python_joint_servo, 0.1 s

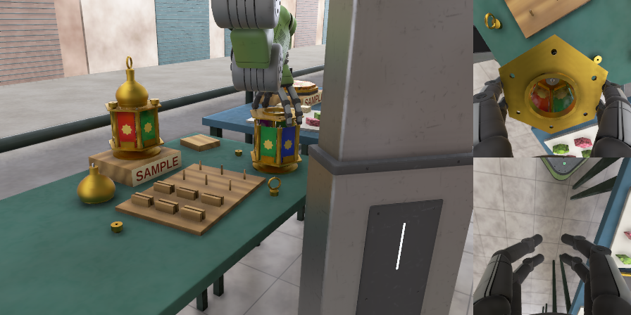R joints 40 -16 74 57 116 153 23, 392 -461 202, 0 0 -100, 61 79 0, 28, tips 19 -22 146, 18 22 146, -18 22 146, -18 -22 146. L joints -25 -42 71 82 122 146 -12, 354 68 155, 0 -1 -100, 93 37 0, 126, tips 19 78 143, 18 -77 144, -18 -77 144, -18 79 143. Torso joints 794. Base. Camera -697 400 422, 92 -19 -34, -20 -98 0
right.servo_j([0.700, -0.287, 1.299, 0.989, 2.018, 2.666, 0.405])
right.gripper.move(0.028)
right.move_thumb(0.019, -0.022, 0.146)
right.move_index(0.018, 0.022, 0.146)
right.move_middle(-0.018, 0.022, 0.146)
right.move_ring(-0.018, -0.022, 0.146)
left.servo_j([-0.434, -0.726, 1.247, 1.432, 2.133, 2.541, -0.201])
left.gripper.move(0.126)
left.move_thumb(0.019, 0.078, 0.143)
left.move_index(0.018, -0.077, 0.144)
left.move_middle(-0.018, -0.077, 0.144)
left.move_ring(-0.018, 0.079, 0.143)
torso.move(0.794)
base.move(0.000, 0.000, 0.000)

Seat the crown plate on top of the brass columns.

right.gripper.move(0.029)
right.move_thumb(0.018, -0.023, 0.146)
right.move_index(0.018, 0.023, 0.146)
right.move_middle(-0.018, 0.023, 0.146)
left.servo_j([-0.434, -0.716, 1.234, 1.431, 2.141, 2.532, -0.193])
left.gripper.move(0.125)
left.move_thumb(0.019, 0.063, 0.148)
left.move_index(0.018, -0.049, 0.151)
left.move_middle(-0.018, -0.047, 0.151)
left.move_ring(-0.018, 0.047, 0.151)
